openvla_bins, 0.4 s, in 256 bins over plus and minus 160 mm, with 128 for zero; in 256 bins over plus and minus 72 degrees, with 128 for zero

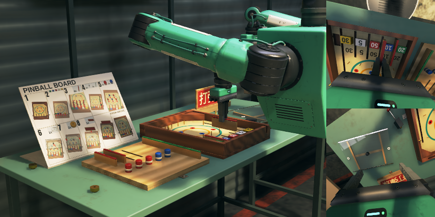R 408 -220 2035, 2 97 24, -86 14 -49, 110. L 225 37 1664, 2 97 23, -68 18 -71, 7. Base. Camera 519, -2 -97 -23

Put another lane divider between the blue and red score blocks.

128 128 128 128 128 128 255 130 142 132 128 128 128 0 128 128 128
